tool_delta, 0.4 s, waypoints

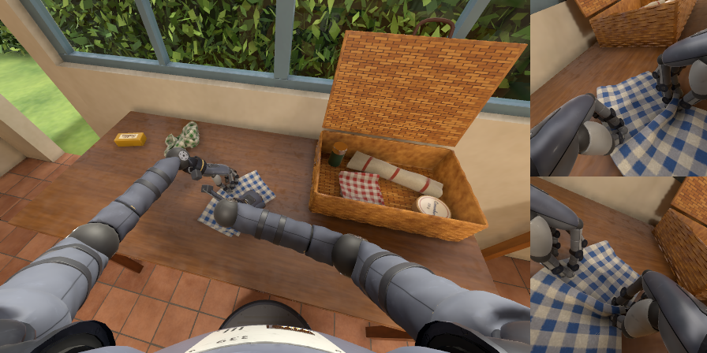R -67 649 361, -13 98 13, 62 -3 79, 6, tips 12 40 123, 23 49 125, 4 73 124, -12 56 121, -28 88 109. L -143 648 442, 21 95 -25, -81 3 -58, 1, tips 13 -48 122, 21 -54 126, 4 -74 124, -11 -97 121, -28 -62 109. Base. Head 0 52. Camera 665, 0 79 62, 100 0 0

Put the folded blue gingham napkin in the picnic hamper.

R499500500500503500494t505513495i497489495m500498500r500500500l500500500 L501502498500499497499t503488495i499511495m500500500r499503501l500500500 B500500500 E499500
